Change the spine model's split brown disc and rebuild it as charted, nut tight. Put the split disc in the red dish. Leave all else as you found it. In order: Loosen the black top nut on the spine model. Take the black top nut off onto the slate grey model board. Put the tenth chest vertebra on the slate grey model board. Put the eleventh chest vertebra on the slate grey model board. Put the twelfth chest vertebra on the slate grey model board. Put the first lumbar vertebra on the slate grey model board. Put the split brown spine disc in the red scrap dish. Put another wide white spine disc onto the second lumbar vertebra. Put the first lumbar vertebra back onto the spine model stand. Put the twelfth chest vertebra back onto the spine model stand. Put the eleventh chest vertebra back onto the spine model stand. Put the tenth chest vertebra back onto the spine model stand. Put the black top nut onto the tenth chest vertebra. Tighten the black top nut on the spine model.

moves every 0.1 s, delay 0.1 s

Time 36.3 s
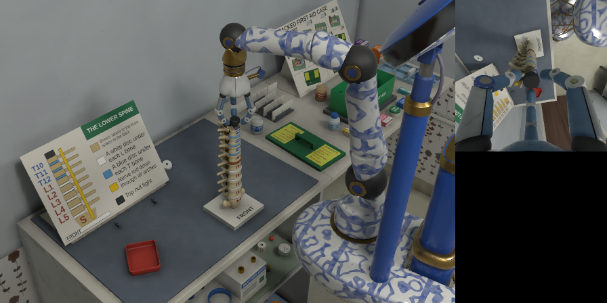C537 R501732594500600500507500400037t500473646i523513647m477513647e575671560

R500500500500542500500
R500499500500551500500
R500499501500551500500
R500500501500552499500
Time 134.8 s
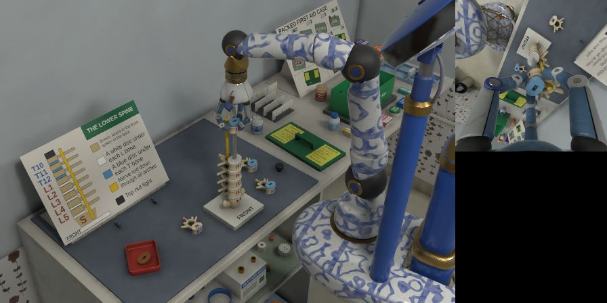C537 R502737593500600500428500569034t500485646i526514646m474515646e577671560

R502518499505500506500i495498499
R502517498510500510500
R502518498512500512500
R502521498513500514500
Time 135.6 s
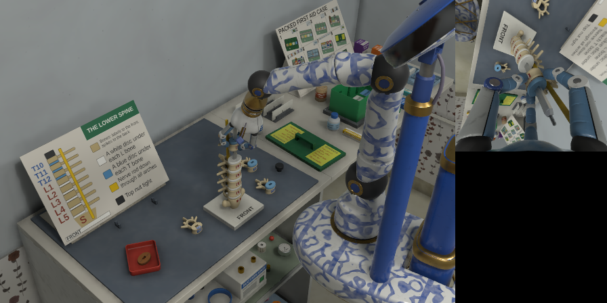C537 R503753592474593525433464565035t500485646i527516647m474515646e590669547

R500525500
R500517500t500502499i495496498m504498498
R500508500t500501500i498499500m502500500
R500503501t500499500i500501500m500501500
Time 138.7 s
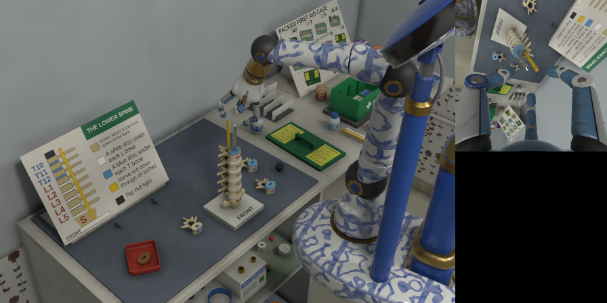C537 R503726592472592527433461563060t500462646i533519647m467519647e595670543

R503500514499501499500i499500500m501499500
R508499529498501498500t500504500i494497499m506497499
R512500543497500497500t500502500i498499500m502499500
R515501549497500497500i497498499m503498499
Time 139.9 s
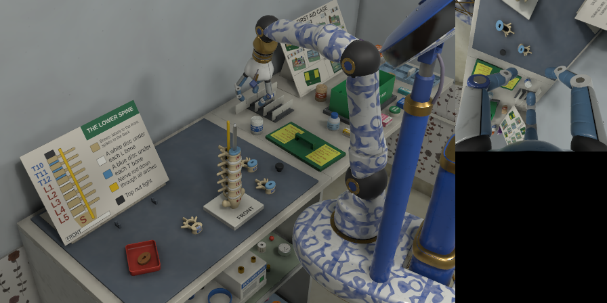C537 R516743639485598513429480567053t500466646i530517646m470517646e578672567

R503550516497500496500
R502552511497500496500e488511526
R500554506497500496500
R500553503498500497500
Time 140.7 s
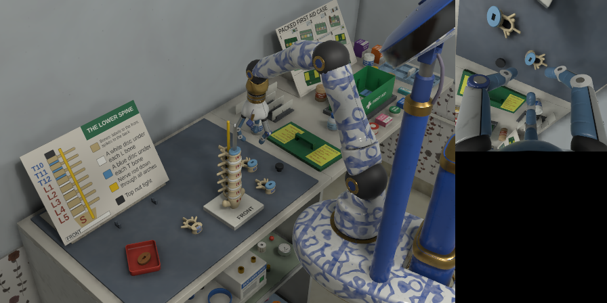C537 R517788646497600503427496568053t500466646i530517646m470517646e564683589

R499543500498500498500
R499531500499500498500
R500517500
hold
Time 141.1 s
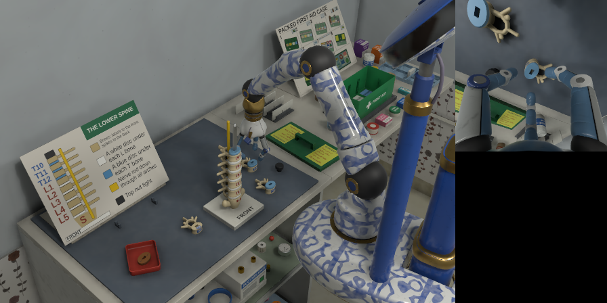C537 R517805646501600500427501569053t500466646i530517646m470517646e558691597

hold
hold
hold
R500508499500499500500
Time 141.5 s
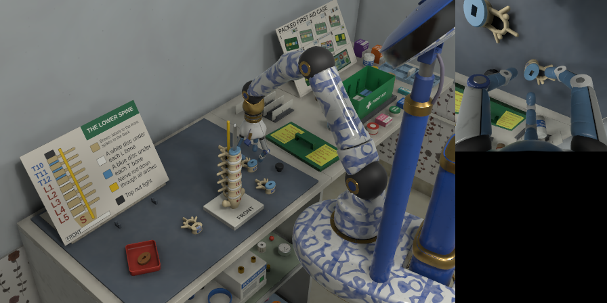C537 R517805647500600500427500569053t500466646i530517646m470517646e557691598

R500516499
R500518500500498500500
R501516500t500502500i498499500m502499500
R501514500t500504500i496498500m504498500
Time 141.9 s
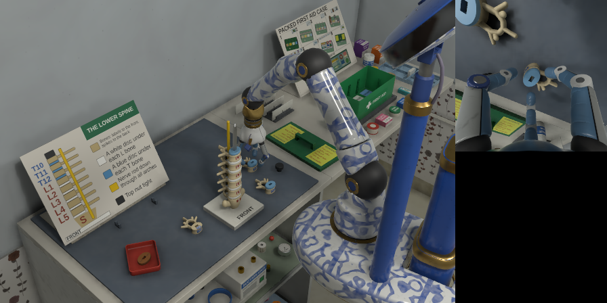C537 R517811646501600500426500567053t500466646i530517646m470517646e556694600

R500513500t500504500i496498500
R500507500t500504500i496498500m504498500
R500502499t500504500i496498500m504498500
Rt500504500i496498500m504498500
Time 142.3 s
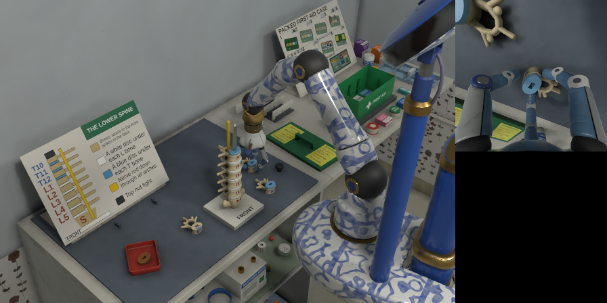C537 R517816646500600500426500567043t500471646i526515646m474515646e554696602

R500500500t500504500i496498500m504498500
Rt500504500i496498500m504498500
Rt500504500i500501500m499500500
Rt500504500i501501500
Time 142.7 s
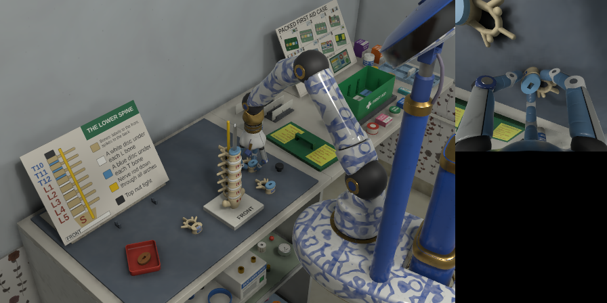C537 R517816646500600500426500567034t500476646i522513647m478513646e554696602

Rt500499500i499499500m501499500
Rt500502499i494496498m506497498
Rt500506497i490494496m510494496
Rt500508497i488493495m512493495
R500491500i489494496m510494496
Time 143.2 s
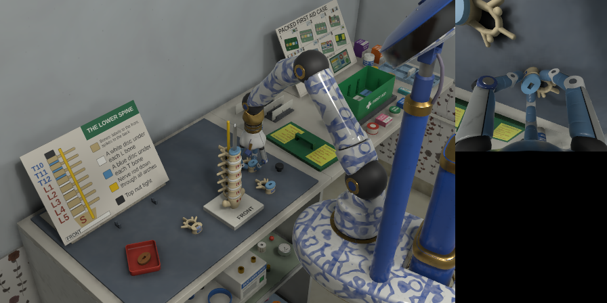C537 R517816646500600500426500567032t500477646i521512646m479512646e554696602

R500478500
R500464500500499500500i490495496
R500453500499498500500
R500447501498497499500
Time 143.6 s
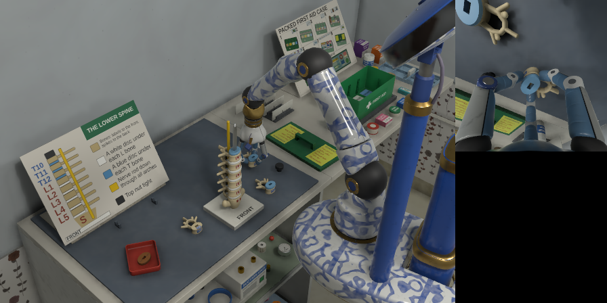C537 R517810646500600500426500567031t500478646i520512646m479511646e557692599

R499445501498496499500
R499445501499495498500
R499445500499495498500
R499445500498495498500
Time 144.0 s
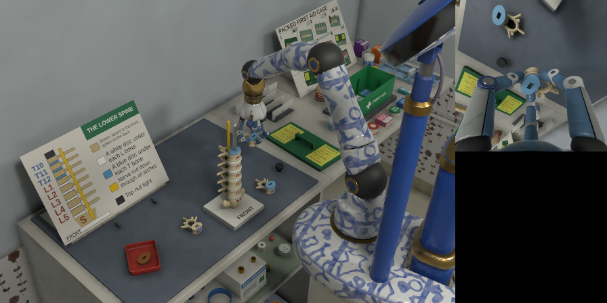C537 R517785647501600499422502562031t500478646i520512646m479511646e562685591

R499445500498495498500
R499446497499495498500
R497446493499495498500i491493496
R495448487498495498500
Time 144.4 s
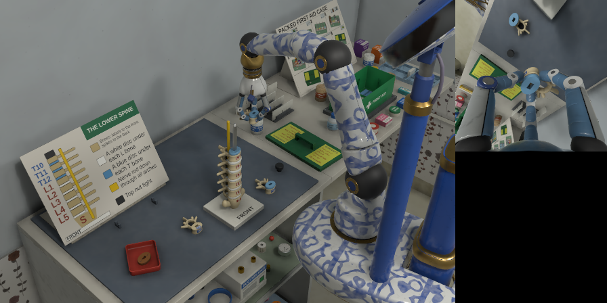C537 R517761646504600498418504556031t500478646i520512646m479511646e565681586

R493449482498495498500
R492453475498494498500
R490458468498494498500
R488465461498494497500
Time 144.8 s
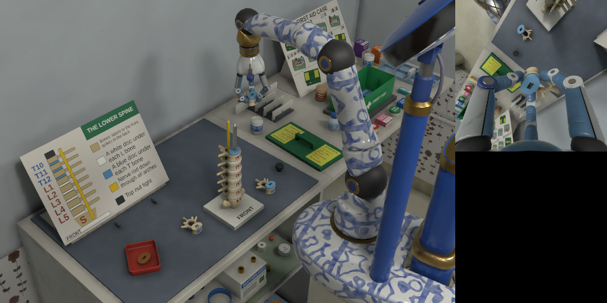C537 R515742640506600497414507551031t500478646i521511646m479512646e567678581

R485471456499494497500
R485479453499495498500
R485485450499495498500
R485491449498495498500
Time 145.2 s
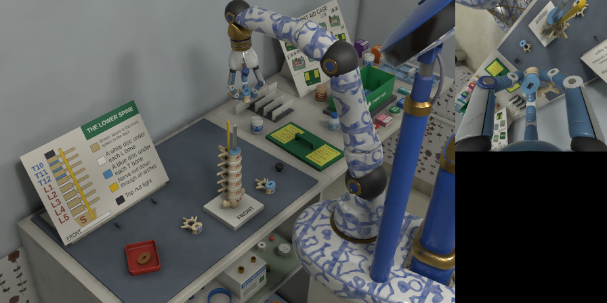C537 R509728621510599496410510543031t500478646i521511646m479512646e567676574

R484495449498496498500
R486498455499497499500
R489499464499497499500
R493499478
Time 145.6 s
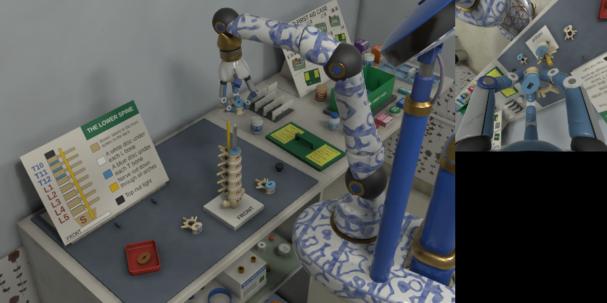C537 R504725602512599495408513538031t500478646i521511646m479512646e568674567

R497500491
hold
Rt500508497i490495496m508494497
hold
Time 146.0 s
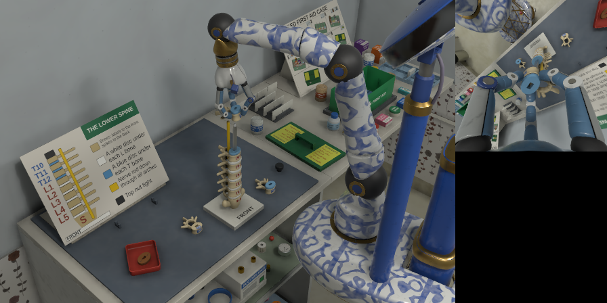C537 R502725594513599495408514536031t500478646i521511646m479512646e568674566

R500503501
R499507501
R499509501
R498509501500501500500
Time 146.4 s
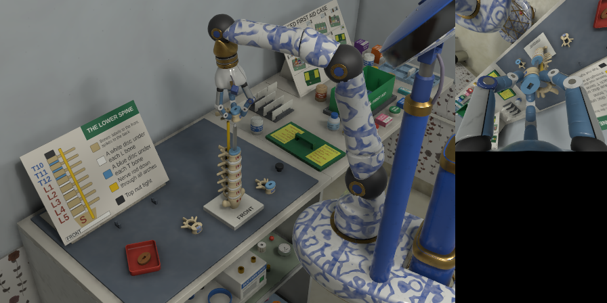C537 R502727594513599495408514535031t500478646i520512646m479511646e568674566

R498507501
R497504501
R497503500
R499504500500500501500
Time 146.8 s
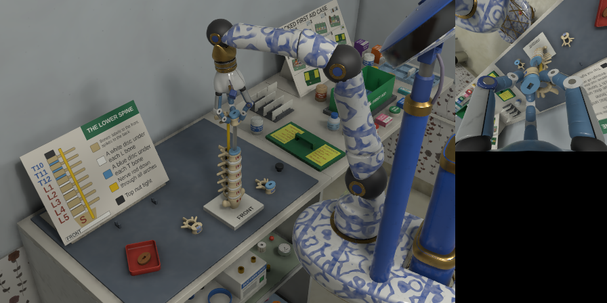C537 R501730594513599495408514536031t500478646i520512646m479511646e567674566

R500505500i491493496m510494496
R501505500501500502500
R500504500501503502500
R501501500501507501500
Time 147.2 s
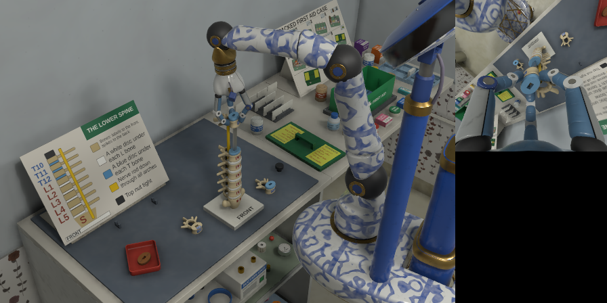C537 R500732594512599495408513536031t500478646i520511646m479511646e568674566

R501500501500511501500
R501501501500514501500
R501501500501517501500
R500500500501517501500
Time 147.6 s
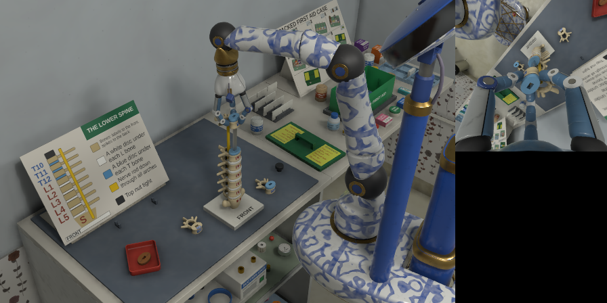C537 R501733595509599494414511550030t500478646i521511646m479511646e569673565

R501500500501515501500
R501500501501511501500
R501500500501507501500
R500500500500503500500
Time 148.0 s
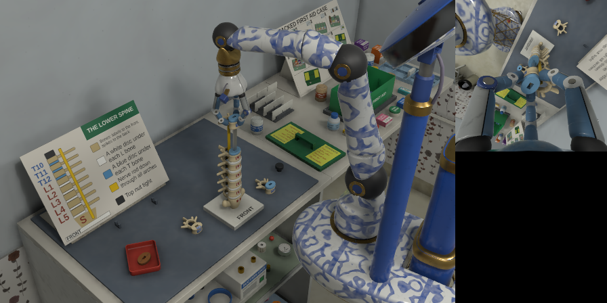C537 R501733595506600494426509567030t500478646i521511646m479511646e570673564

hold
hold
hold
R501500499501500501500
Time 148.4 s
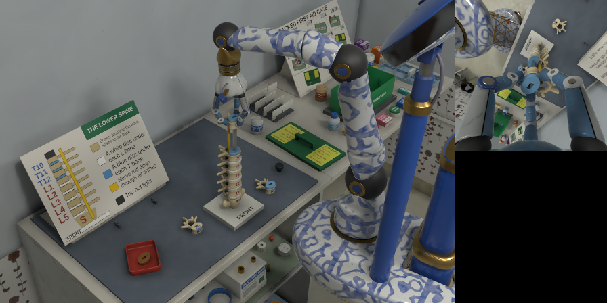C537 R501733595506600494428509569030t500478646i521511646m479511646e570673564

R501501499502500502500
R501501499503500503500
R501501500503500503500
R501501500503500503500
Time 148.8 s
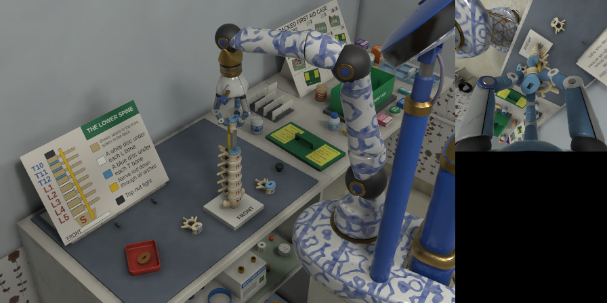C537 R501733594504600495428506569030t500478646i521511646m479511646e572672563

R501502499502500502500
R501505499502500502500
R500508500
R500511500
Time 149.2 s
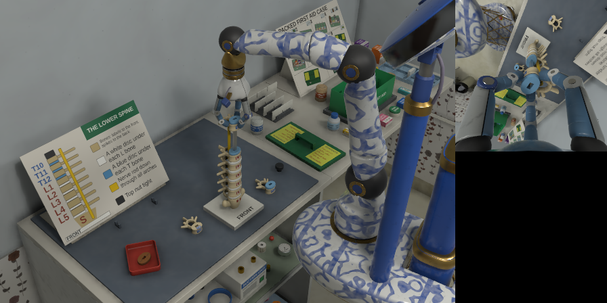C537 R501734594501600499428501569030t500478646i521511646m479511646e575671561

R500515500
R500522500
R501529500
R501530500
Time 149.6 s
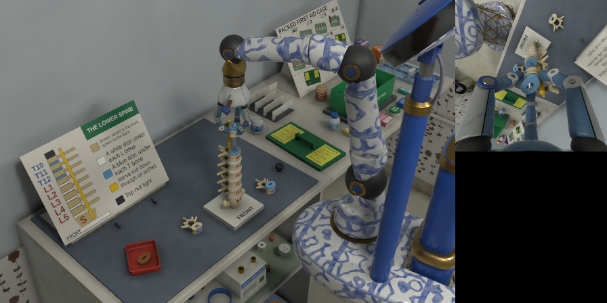C537 R501740594500600500428500569030t500478646i521511646m479511646e574671561

R500525499
R500519499
R500514500t500506498i493495497m506495497
R501507500t500502499i498498499m502498499
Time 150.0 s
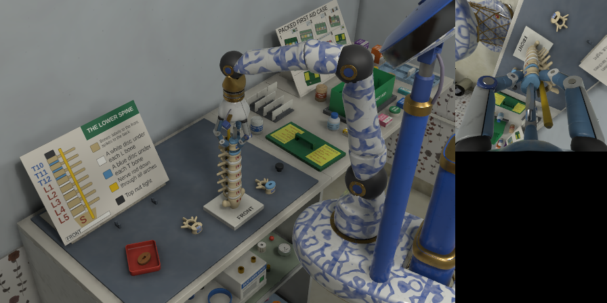C537 R501752594500600500428500569030t500478646i521511646m479511646e573672562

Rt500499500i501500500m499500500
Rt500499500i501501500m499501500
R500500500t500498500i501501500m499501500
Rt500497500i502501500m498501500
Rt500494500i505502500m495503500
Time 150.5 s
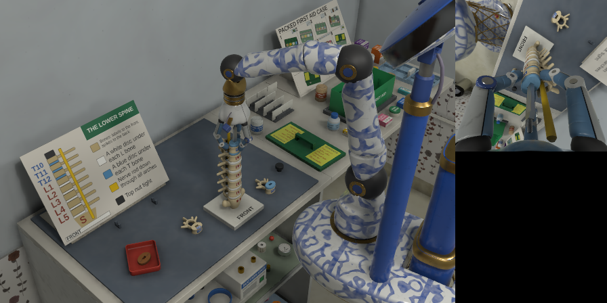C537 R501754594500600500428500569034t500476646i522512647m478512646e573672562

Rt500490500i508505500m492504500
Rm493504500
hold
hold
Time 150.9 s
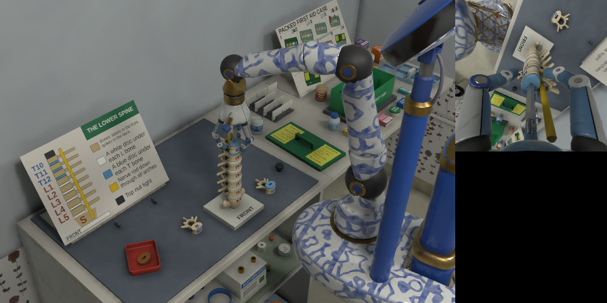C537 R501754594500600500428500569051t500466646i529516647m471516646e573672562

hold
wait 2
R500490500
R500480500
R500469500
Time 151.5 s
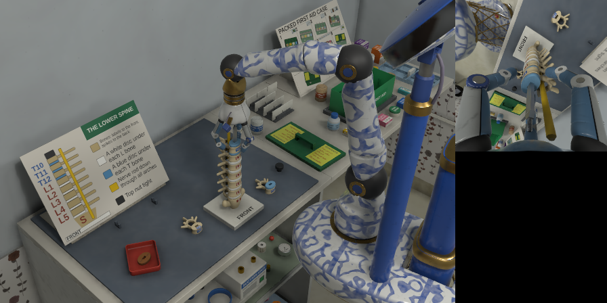C537 R501753594500600500428500569055t500465646i531518647m469517646e573672562

R500462500
R500458500
R500460500
R499468501
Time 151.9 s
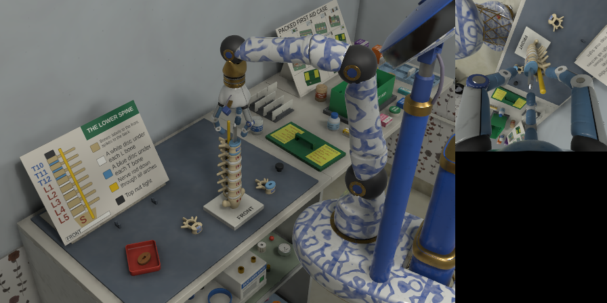C537 R501738594500600500428500569055t500465646i531518647m469517646e575671560

R499478501
R500488500
hold
hold
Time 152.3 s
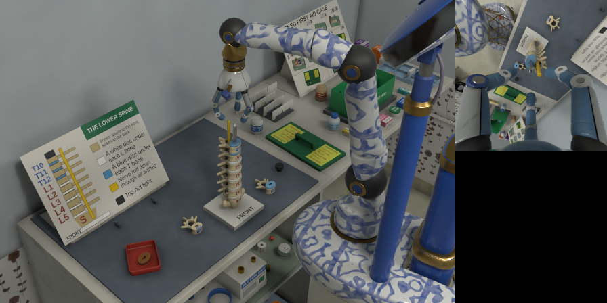C537 R501728594500600500428500569055t500465646i531518647m469517646e575671561

hold
R510500509t500502500i498499500m502499500
R522500517i496498499m504498499
R534501525t500501500i498499500m502500500
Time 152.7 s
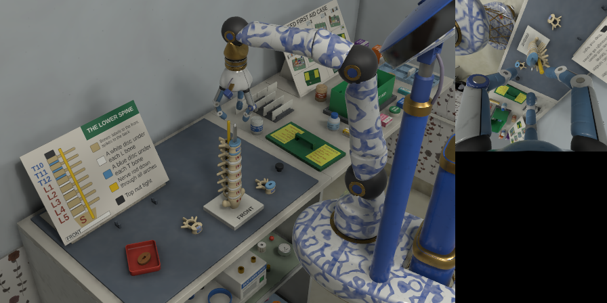C537 R504728596500600500428500569053t500466646i530517647m470517646e575671560

R540503530t500502500i497498500m503499500
R541510532t500500501i501500501m499500501
R539518530
R534530525t500499500i501501500
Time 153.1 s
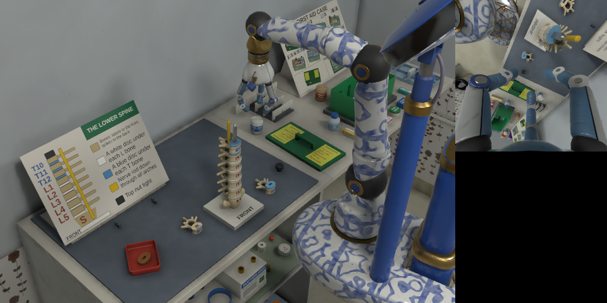C537 R520731609500600500428500569049t500467647i528516647m472516647e582670558

R528539520
R519546514
R511550508
R505553503500499500500
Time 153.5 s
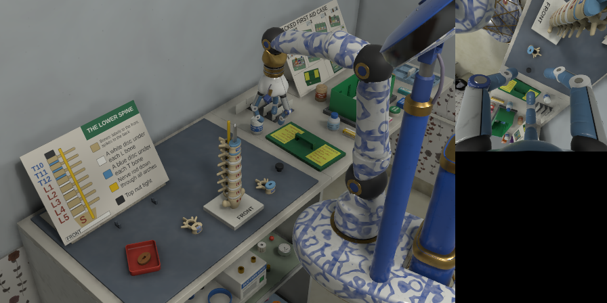C537 R530748617500600499428500569051t500466646i529517647m471516647e584670558

R502553501
R501554500
R500554499
R500554499
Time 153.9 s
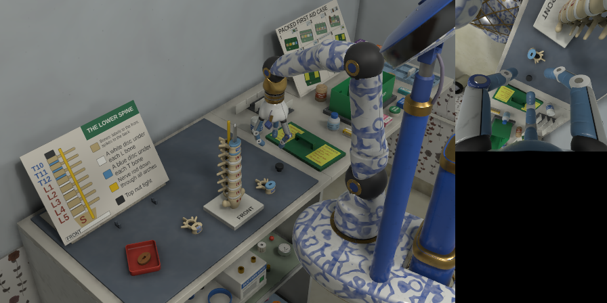C537 R531771617500600499427501569051t500466646i529517647m471516647e580671563

R500554499
R500552500e482511527
R500551500
R500542499
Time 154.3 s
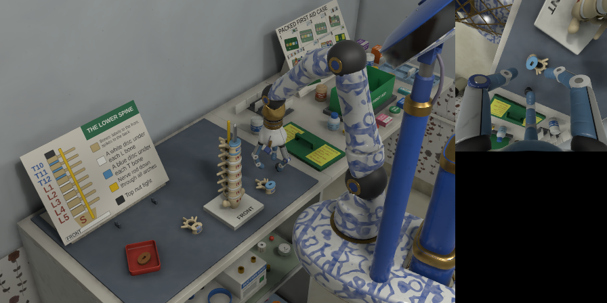C537 R531794617501600499427501569051t500466646i529517647m471516647e571674573

R500531499
R500516500
hold
hold
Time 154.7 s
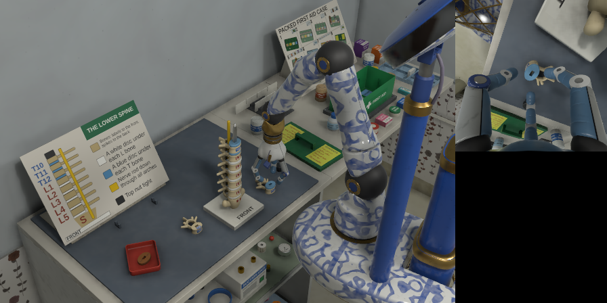C537 R531806617500600499427501569051t500466646i529517647m471516647e565679581

hold
R499508499
R500517499
R500519500501499500500
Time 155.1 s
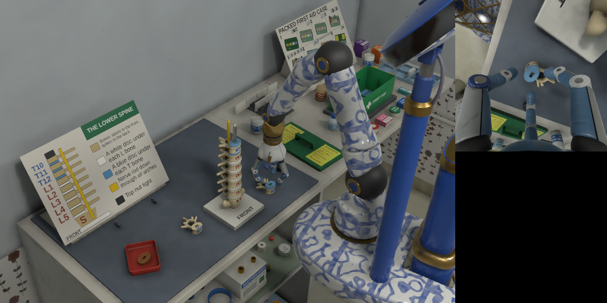C537 R531808617500600500427500569051t500466646i529517647m471516647e565679582

R500516500t500502500i498498500m503499500
R500514500t500505500i496497500m505498500
R500512500
R500507500t500505500i496498500m505497500
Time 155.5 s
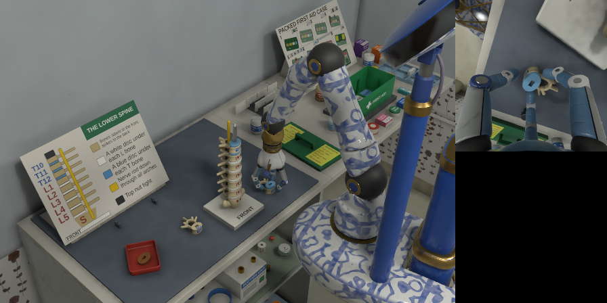C537 R531815617500600500427500568045t500470646i526515647m474515647e561683586

Rt500505500i496498500m505497500
Rt500505500i496498500m505497500
R500500500t500505500i496498500m505497500
Rt500505500i495497500m501500499
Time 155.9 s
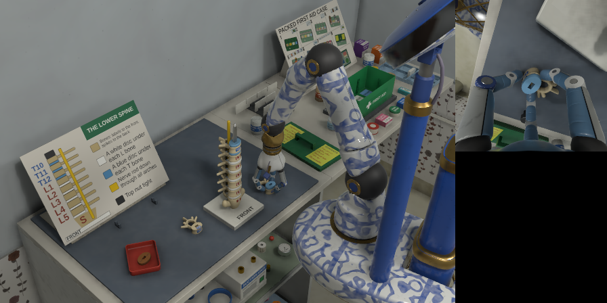C537 R531816617500600500427500568034t500476646i522513647m479512647e560683587

Rt500505500i499500500
Rt500501499i497498498m505497498
Rt500504497i492495496m510494496
Rt500505497i491494496m511493496
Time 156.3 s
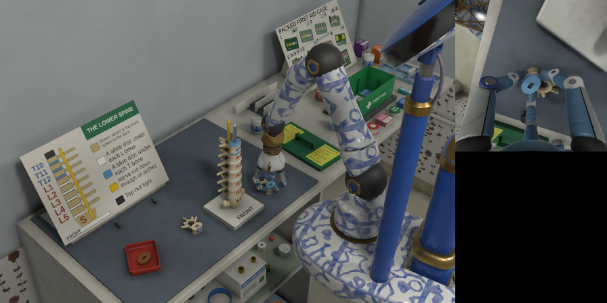C537 R531816617500600500427500568031t500478647i521512647m480512646e560683587

R500491500i492496497m509495497
R500478500i492496497
R500464500499499500500
R500453501499498499500t500506498i491496497
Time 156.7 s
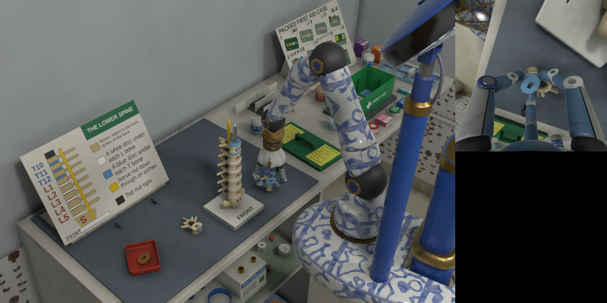C537 R531812617500600500427500568029t500478646i521511646m481511647e562681584

R500447501499498498500t500507498i490495496m510495496
R500445500498497498500t500508497i489494495m511494495
R499445500498497498500
R499445501498497498500t500508497m511493495
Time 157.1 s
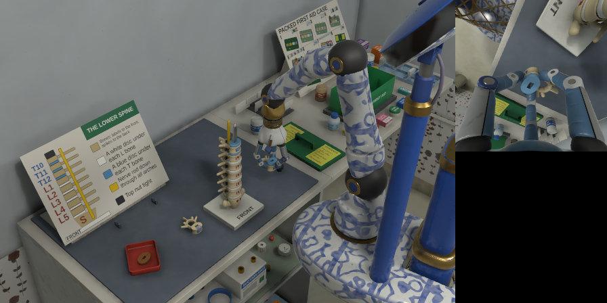C537 R531788617502600499424502565029t500478646i520511646m481511647e572674573

R499445501498496498500
R500444501498496498500
R500444500498497498500
R499445500498497498500
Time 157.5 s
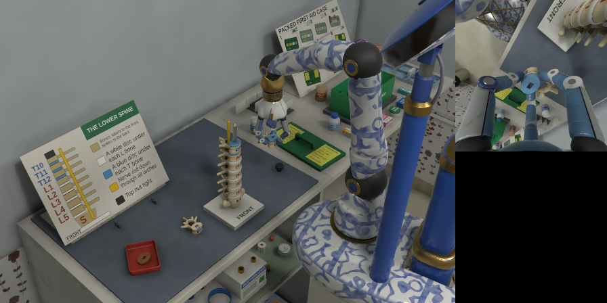C537 R531764617504600497421505561029t500478646i520511646m481510647e579671564

R497446499498496498500
R493446497498496498500
R486449491498496497500
R479454484498496497500
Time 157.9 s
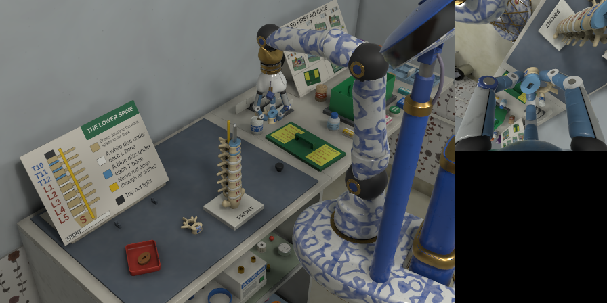C537 R529741616506600496418507557029t500478646i520511646m481510647e582670561

R470463478498495497500
R463473473498496498500
R459484469499496498500
R457492467499496498500
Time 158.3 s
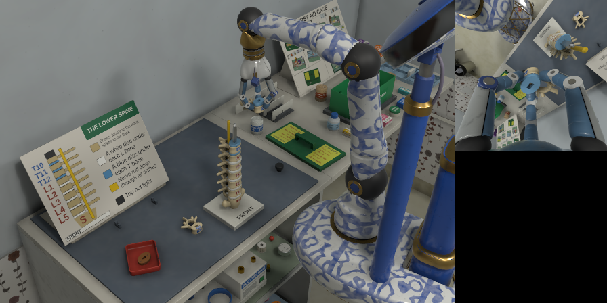C537 R516727606510599494415511552029t500478646i520511646m481510647e577671563

R462497470499497499500
R470500477498498499500
R482500486
R492500494
